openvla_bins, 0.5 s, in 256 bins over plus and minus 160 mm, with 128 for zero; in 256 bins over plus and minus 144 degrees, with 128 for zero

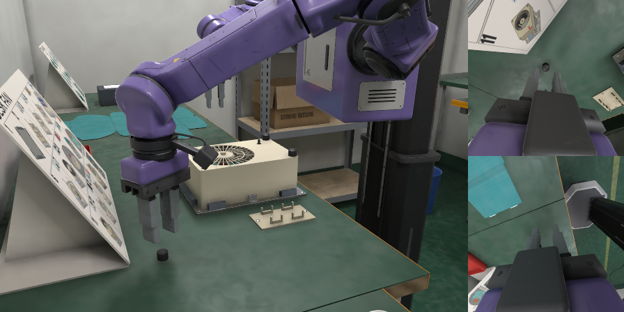R -58 -160 1225, 1 95 32, 98 -7 19, 26. L -114 113 629, 1 95 33, 61 -27 75, 29. Base. Camera 1163, -1 -95 -32

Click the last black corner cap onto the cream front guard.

128 128 128 128 128 128 72 128 154 137 128 128 128 80 128 128 128
